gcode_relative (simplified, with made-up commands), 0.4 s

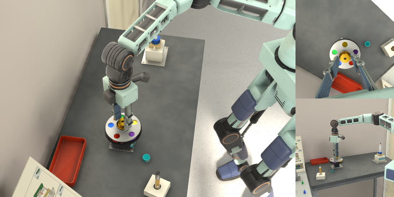R 641 -28 113, 0 0 -100, -37 93 0, 41. Camera 817 684 1105, -22 -60 -77, -94 34 1

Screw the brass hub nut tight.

G91 G1 X0.0 Y-0.3 Z0.2 A0.0 B0.0 C-0.3 S25.7
